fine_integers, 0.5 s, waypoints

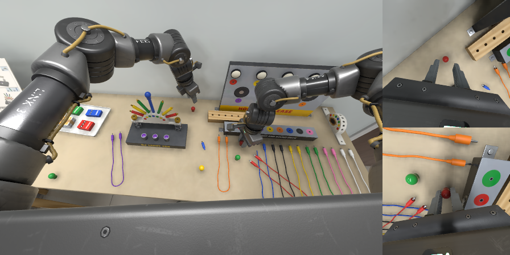R 423 -249 21, 0 0 -100, 97 22 0, 21. L 631 -30 100, 14 -22 -97, -84 -55 1, 34. Base. Camera 119 -3 639, 54 -2 -84, -4 -100 0
42290,-24903,2088,19567,24574,51,2101,63088,-2971,9973,26308,-14260,3410,3386,0,0,0

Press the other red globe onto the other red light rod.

42331,-24918,1912,19566,24569,48,0,63260,-3344,5271,26318,-14256,3492,3386,-10,0,1
